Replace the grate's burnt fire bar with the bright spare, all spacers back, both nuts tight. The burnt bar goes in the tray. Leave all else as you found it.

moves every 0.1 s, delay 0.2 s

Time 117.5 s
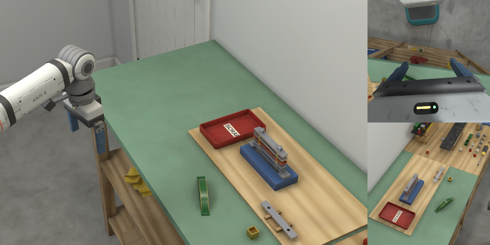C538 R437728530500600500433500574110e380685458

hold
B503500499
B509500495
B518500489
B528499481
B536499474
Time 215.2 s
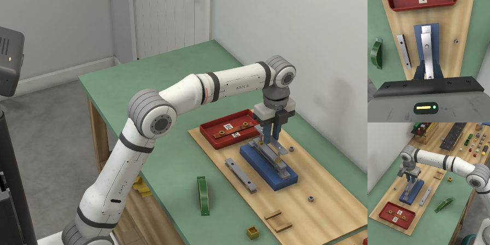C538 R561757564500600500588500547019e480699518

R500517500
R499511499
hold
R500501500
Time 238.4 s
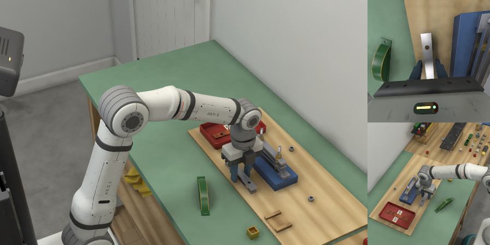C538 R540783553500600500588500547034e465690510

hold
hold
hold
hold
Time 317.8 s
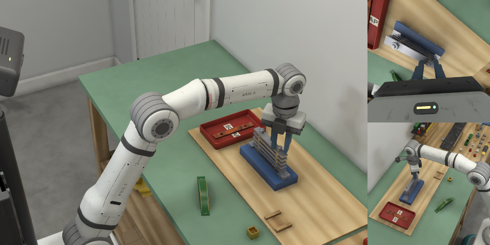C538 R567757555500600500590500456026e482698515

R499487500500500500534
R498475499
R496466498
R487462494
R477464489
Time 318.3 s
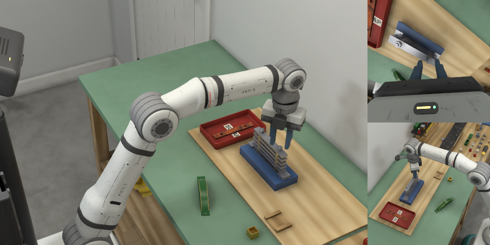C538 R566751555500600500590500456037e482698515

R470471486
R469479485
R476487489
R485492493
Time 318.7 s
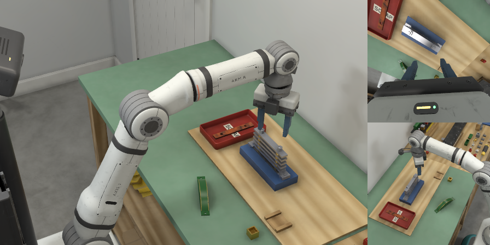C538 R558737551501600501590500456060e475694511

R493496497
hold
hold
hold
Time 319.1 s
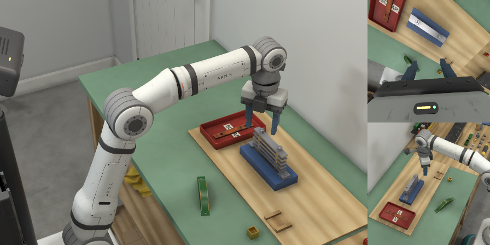C538 R551733547500600500590500456060e467691508

hold
hold
hold
hold
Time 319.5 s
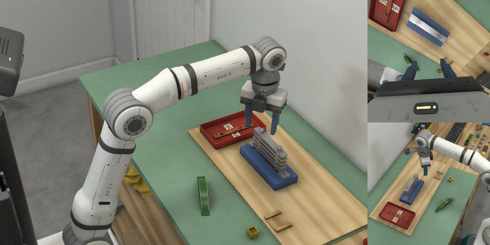C538 R551733547500600500590500456060e467691508

hold
hold
hold
hold
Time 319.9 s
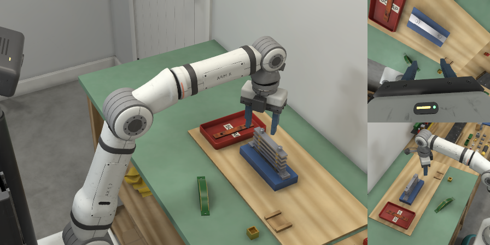C538 R551733547500600500590500456060e467691508

done
